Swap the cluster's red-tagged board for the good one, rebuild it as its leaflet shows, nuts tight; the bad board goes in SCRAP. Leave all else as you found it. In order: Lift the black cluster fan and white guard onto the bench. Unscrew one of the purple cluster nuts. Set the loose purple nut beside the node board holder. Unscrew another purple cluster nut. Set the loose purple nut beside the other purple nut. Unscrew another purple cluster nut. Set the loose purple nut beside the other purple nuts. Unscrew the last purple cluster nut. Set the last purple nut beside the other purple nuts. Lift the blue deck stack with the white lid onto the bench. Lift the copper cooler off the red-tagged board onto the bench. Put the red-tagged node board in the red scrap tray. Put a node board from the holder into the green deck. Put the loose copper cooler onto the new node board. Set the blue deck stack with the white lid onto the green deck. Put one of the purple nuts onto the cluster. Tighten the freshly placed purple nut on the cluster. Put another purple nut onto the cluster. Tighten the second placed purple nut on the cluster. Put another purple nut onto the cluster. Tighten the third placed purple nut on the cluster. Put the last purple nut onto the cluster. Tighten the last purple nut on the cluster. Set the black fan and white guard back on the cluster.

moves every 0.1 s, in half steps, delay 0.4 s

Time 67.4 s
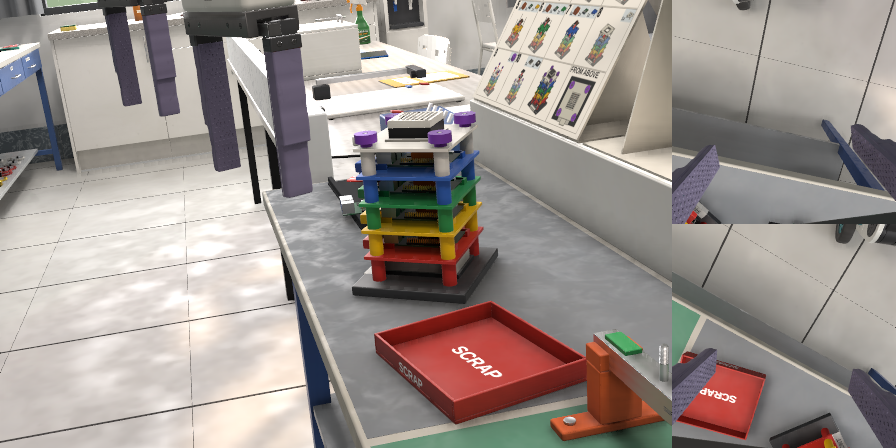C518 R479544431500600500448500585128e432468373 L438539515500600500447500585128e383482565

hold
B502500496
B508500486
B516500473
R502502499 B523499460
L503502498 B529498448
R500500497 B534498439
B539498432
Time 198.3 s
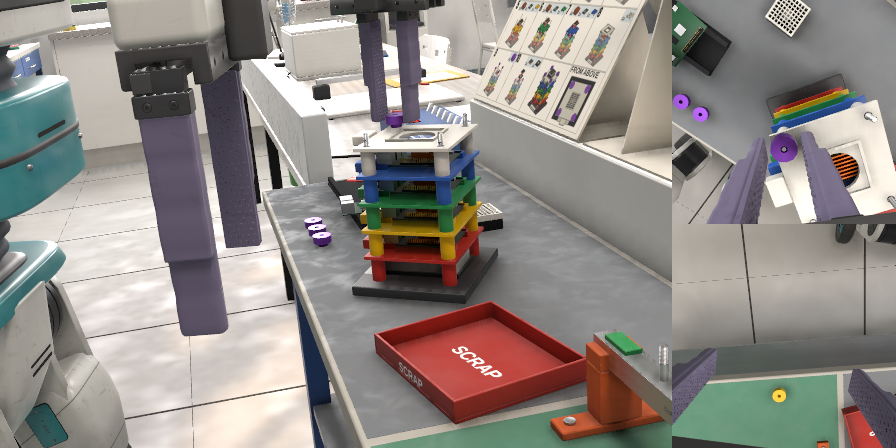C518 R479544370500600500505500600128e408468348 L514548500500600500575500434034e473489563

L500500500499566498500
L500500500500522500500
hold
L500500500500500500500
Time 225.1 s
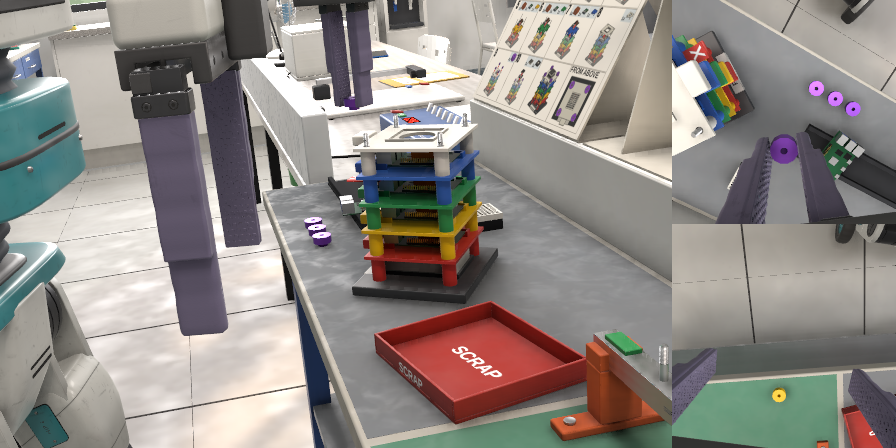C518 R479544369500600500505500600128e408468348 L502547520501600500433501574025e463488585

L465558551500602500500
L467558550500602500500
L467558550501602502500
L468558551500602500500e452504533
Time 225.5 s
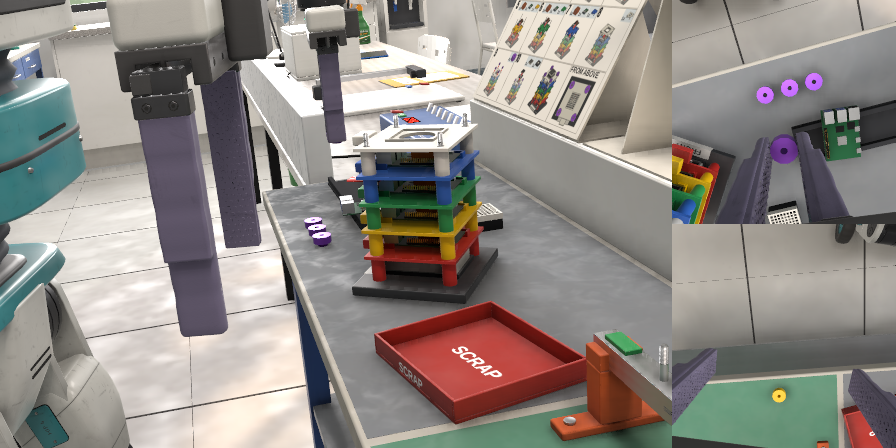C518 R479544370500600500505500600128e408468348 L495560532500600500503500600025e455494595

L469560548500598500500
L476566535500574500500
L484570522502546499500
L494558512502522499500
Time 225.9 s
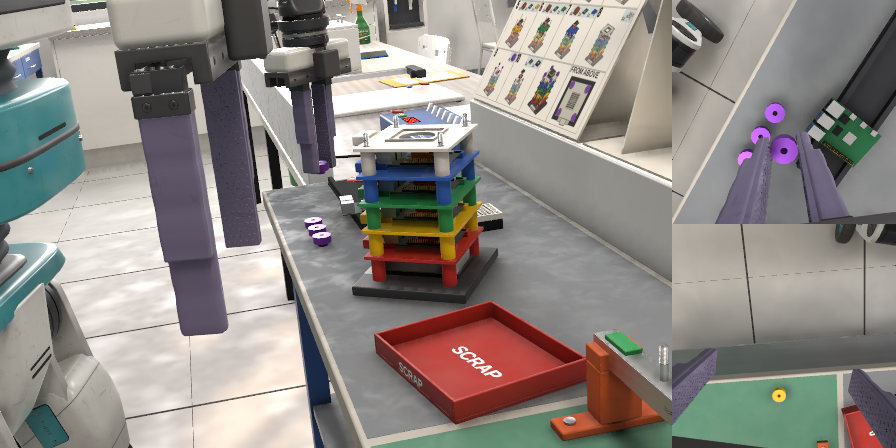C518 R479544370500600500505500600128e408468348 L487572543499600500572500569025e444498604

L498538504
L500518500
hold
L502500499
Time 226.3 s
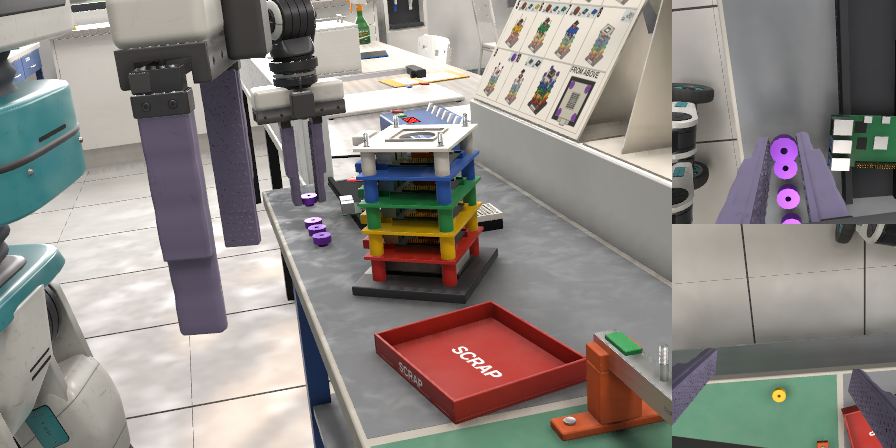C518 R479544370500600500505500600128e408469348 L482587551499600500598500520025e437501608

hold
L500500500500500500514
L500500500500500500511
hold
hold
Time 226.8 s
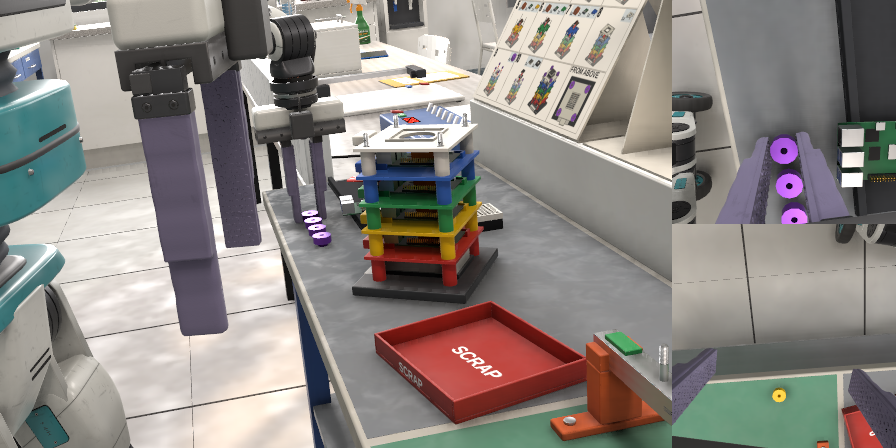C518 R479544370500600500505500600128e408469348 L482592551500600501598500518025e438503607

hold
hold
L500496500
L500474497
L506448491500496500500
